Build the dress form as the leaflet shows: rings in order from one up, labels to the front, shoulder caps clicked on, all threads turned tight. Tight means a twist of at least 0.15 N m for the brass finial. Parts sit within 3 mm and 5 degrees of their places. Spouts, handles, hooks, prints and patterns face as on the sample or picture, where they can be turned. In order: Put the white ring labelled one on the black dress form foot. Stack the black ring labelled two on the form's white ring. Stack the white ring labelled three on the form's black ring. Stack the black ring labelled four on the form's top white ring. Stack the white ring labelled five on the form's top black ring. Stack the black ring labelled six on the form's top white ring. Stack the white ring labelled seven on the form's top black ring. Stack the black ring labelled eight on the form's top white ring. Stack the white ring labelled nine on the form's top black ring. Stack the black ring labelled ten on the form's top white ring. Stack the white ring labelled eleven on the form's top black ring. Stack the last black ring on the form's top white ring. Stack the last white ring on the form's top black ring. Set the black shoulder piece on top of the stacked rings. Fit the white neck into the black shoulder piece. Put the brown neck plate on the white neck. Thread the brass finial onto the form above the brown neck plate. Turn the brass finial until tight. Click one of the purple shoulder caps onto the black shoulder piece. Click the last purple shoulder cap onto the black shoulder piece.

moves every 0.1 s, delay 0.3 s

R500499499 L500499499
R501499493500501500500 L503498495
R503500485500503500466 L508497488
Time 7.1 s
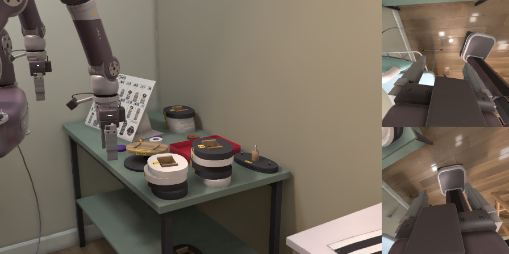C516 R443599538500600500530500405094e426480510 L366581640500600501530501405094e366470596

R508500471500505500500 L518495477
R513499456500508500500 L528493466
R516499445500510500500 L535491457
R517500439500512500500 L539490453
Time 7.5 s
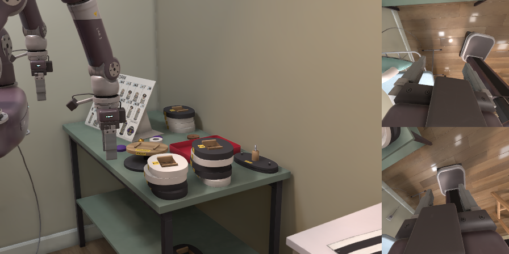C516 R444599534500600499528500404060e427479509 L368581637500600501530501405094e366469594

R518500437500512499500 L540490451
R517499437500512499500 L540491451
R517499437499512500500 L540491452
R518499437499512500500e510499477 L540490452e513489474
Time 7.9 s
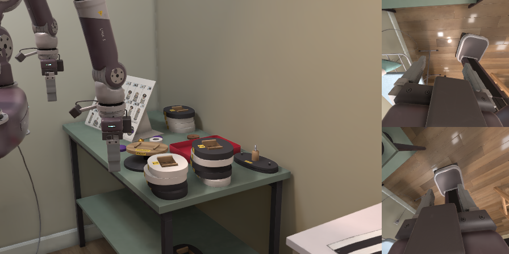C516 R451599511499600500513501401060e434476497 L384577620499600501530501405094e373463583

R518500436499512500500e507499478 L540490451e513489477
R518500436500512500500 L540491451
R518500436500512500500 L537492455
R518499436499512499500 L531492461
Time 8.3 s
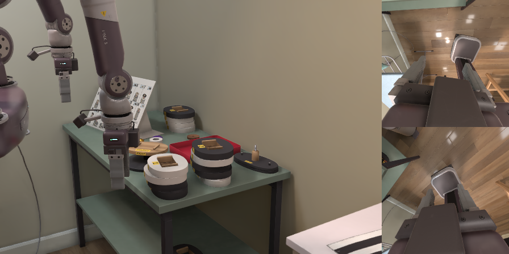C516 R459599486500600500495500400060e441474481 L401574600499600502530502405094e379458571

R516499441499511499500 L524494470
R514499449499510499500 L517496480
R510499461498507500500 L509498489499500500500
R507499474498505500500 L503499496
